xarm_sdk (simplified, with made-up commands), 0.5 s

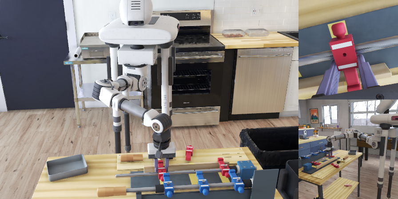R 782 197 880, -5 -1 -100, 20 -98 0, 31. Base. Camera 1898 308 1670, -91 -13 -39, -13 99 -2
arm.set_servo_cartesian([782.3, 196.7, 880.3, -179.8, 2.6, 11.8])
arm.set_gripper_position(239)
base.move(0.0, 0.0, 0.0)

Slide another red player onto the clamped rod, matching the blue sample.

arm.set_servo_cartesian([760.8, 300.3, 880.1, -179.7, 1.9, 11.8])
arm.set_gripper_position(163)
base.move(0.0, 0.1, 0.0)
